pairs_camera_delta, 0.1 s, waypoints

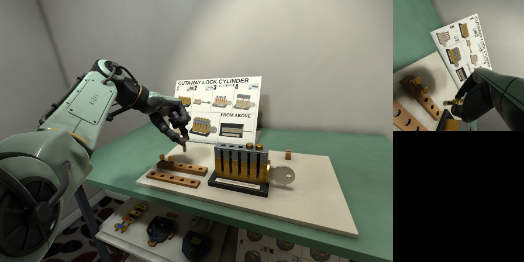R -42 20 570, 58 80 15, 40 -43 81, 3, tips 20 40 148, 21 72 150, 8 52 77, -13 50 69. Camera 358, -10 -93 -36

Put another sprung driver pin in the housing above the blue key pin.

position x=+50 y=-39 z=-43 rotation rx=+0.2 ry=-0.2 rz=-0.1 grip=-3 thumb thumb_x=+1 thumb_y=+11 thumb_z=-3 index index_x=+1 index_y=-9 index_z=-3 middle middle_x=+0 middle_y=+1 middle_z=-1 ring ring_x=+0 ring_y=+1 ring_z=-2
